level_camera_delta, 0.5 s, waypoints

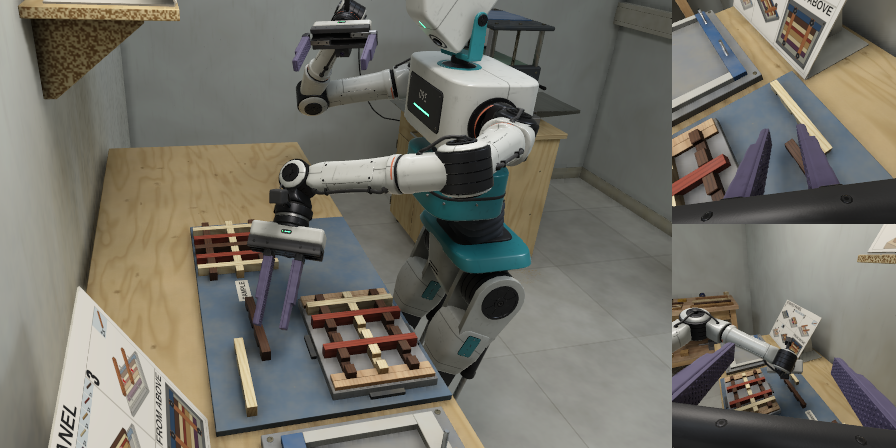R 5 270 1232, -16 23 -96, -97 12 20, 128. L -72 619 831, -13 72 -68, -98 0 18, 34. Base. Camera 706, 3 46 89, 100 -6 0

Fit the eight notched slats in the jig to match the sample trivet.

R500500500500500500500 L455505473498451501500 B500500500
